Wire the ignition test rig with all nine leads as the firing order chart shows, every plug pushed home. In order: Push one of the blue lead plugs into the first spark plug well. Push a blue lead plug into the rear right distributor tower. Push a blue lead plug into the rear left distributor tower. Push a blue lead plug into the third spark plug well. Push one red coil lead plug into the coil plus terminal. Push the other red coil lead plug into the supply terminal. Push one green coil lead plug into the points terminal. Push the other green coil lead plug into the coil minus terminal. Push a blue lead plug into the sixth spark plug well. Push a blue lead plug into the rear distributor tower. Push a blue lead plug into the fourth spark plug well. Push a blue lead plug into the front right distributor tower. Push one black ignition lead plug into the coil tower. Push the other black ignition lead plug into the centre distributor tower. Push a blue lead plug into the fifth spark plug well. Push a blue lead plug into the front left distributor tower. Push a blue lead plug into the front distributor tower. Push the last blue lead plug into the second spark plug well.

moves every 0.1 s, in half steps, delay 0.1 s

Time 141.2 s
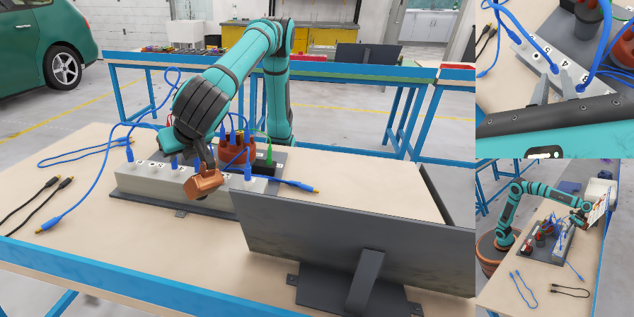C530 R461583404463575554582500557023

R517374456467508480508
R478396470457520473500
R433432479451536471500
R402464482451546474500
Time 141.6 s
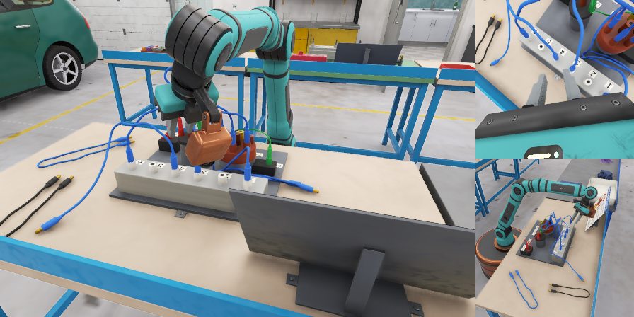C530 R465562395473587542584501554031

R387486482452554480500
R379500478452558485500
R378504479453560491500
R376508478453560494500
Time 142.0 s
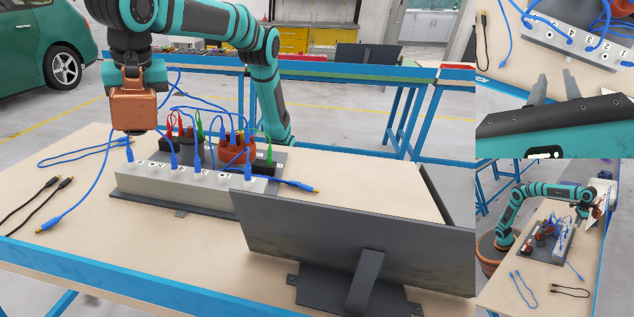C530 R444558390497599515598500521031

R376510478453560499500
R376510478452560504500
R376510478454560508500
R375510480454562513500
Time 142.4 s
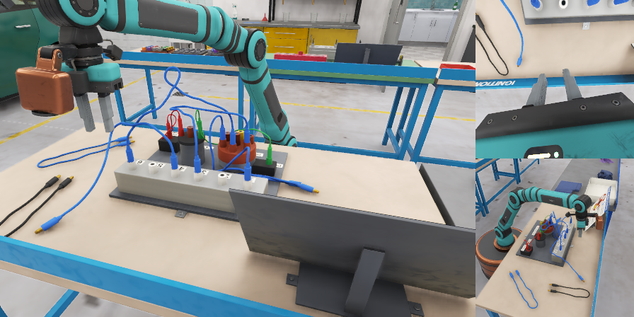C530 R424560387499600491599500488031

R375518480456562517500
R377528481458562522500
R382554483461558524500
R391586485467554527500
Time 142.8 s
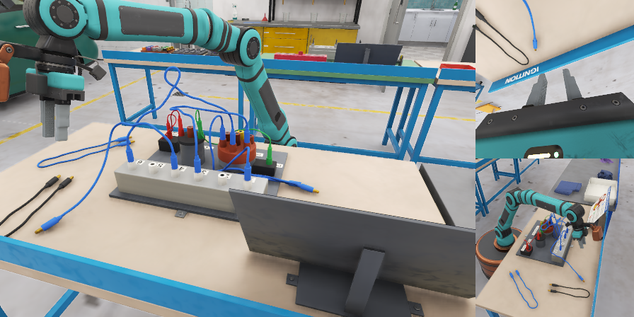C530 R402563383483593468588499452031

R413618488473544525500
R441640492482530518500
R467650495490518512500
R487648500
